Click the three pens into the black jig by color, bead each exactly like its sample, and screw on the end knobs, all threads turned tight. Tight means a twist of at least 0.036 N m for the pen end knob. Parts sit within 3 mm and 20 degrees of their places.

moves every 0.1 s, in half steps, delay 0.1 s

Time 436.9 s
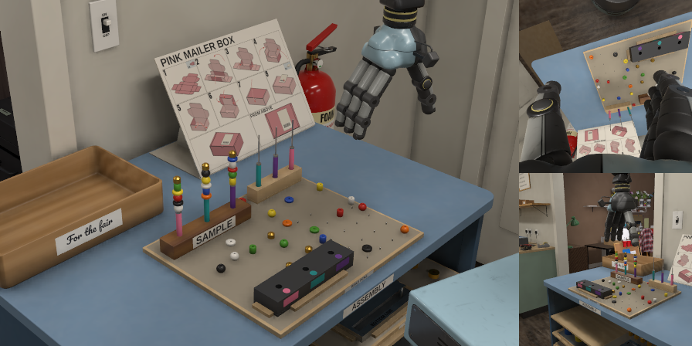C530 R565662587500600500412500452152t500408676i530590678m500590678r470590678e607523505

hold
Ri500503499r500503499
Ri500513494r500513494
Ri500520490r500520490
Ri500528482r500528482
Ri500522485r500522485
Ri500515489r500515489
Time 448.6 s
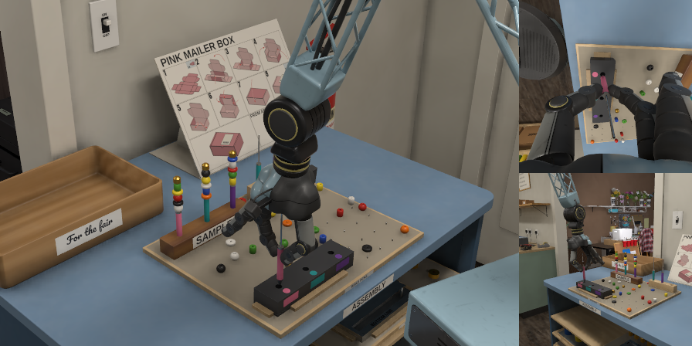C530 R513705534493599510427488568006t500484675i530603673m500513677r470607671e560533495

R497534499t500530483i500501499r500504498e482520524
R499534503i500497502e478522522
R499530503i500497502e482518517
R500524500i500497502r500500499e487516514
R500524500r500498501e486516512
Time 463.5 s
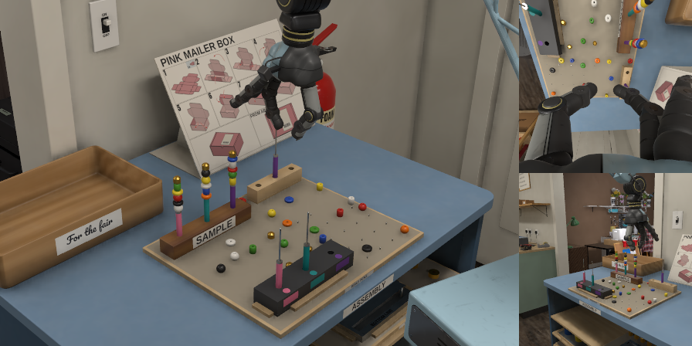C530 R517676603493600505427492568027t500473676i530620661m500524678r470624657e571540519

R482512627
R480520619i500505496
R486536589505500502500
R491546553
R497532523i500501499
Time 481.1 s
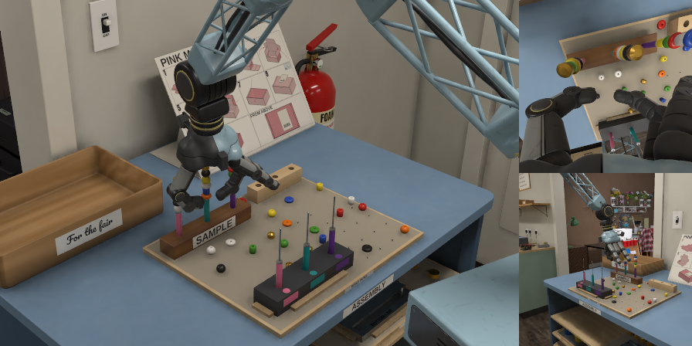C530 R480706572500599517585491552026t500474658i530622659m500524660r470625657e527558491

R500590500
R500564500
R502530499
R502510499
hold
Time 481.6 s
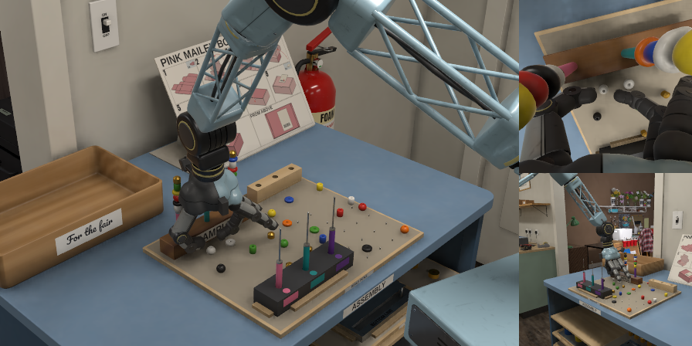C530 R479727572500599517585491552026t500474658i530622659m500524660r470625657e520570497

hold
R499512498
R500524496
R501528497
R500522500
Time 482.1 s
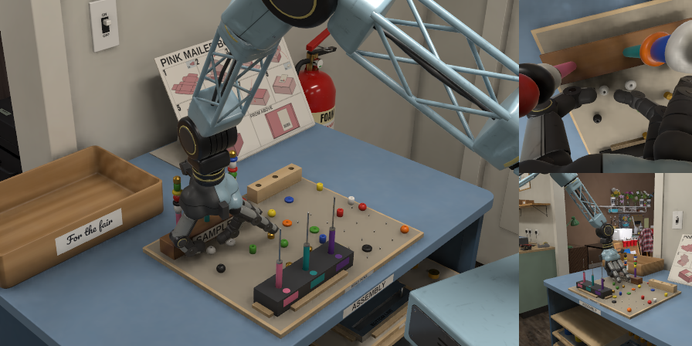C530 R479730571500599517585491552026t500474658i530622659m500524660r470625657e520572497

R501512502
hold
hold
Rt500503500i500502498m500497500
Rt500505500m500495500
hold
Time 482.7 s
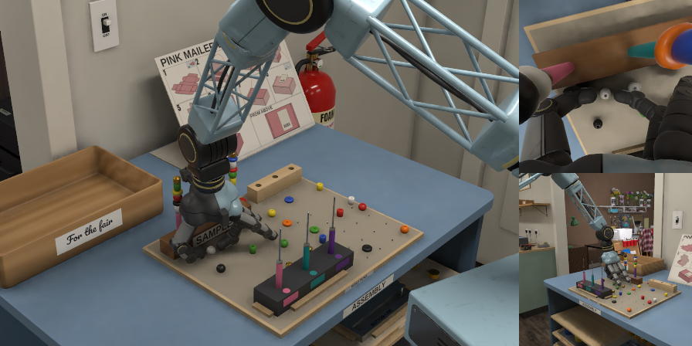C530 R479732571499599517585492552026t500474658i530622659m500523660r470625657e519573498

Rt500504500i500503497m500495500
Rt500503500m500495500
Rt500503500m500495500
Rt500503500m500495500
Rt500500499i500503497m500498499r500499501
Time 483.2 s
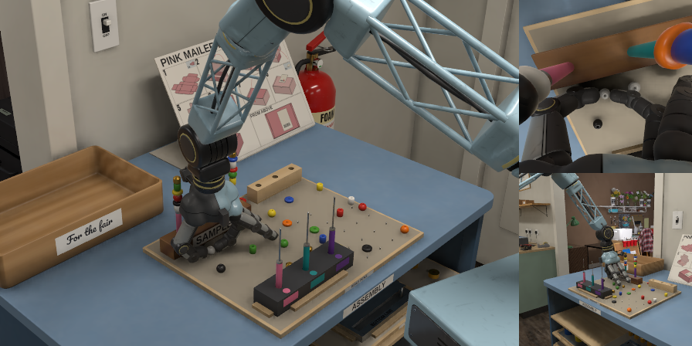C530 R479733571499599517585492552014t500479658i530621660m500516660r470625657e519574498

Ri500500499m500498498r500495505
Ri500498501r500493506
R500498500t500502500i500498501m500497499r500494505
R500494500
R500488500
